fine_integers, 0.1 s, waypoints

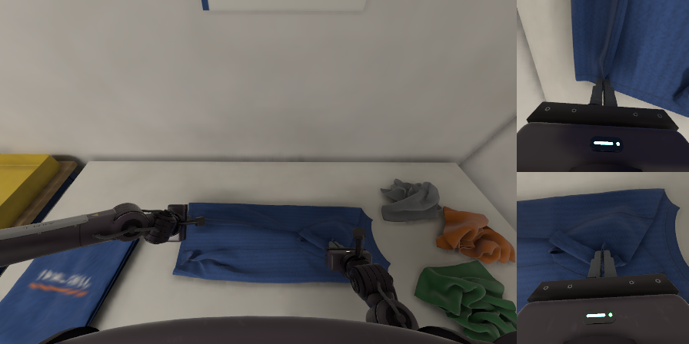R 356 -247 835, 64 0 -77, 0 -100 0, 4. L 455 256 826, 52 0 -85, -85 0 -52, 2. Base. Head 0 50. Camera 130 1 1481, 64 0 -77, 0 -100 0
35648,-24679,83523,-29509,48,-10744,402,45464,25584,82589,-19077,19088,-5360,249,0,0,0,-5,8708

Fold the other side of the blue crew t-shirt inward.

35499,-24675,83181,-29502,33,-10767,4002,45334,25605,82481,-19075,19088,-5379,2249,-29,-4,0,-120,8698
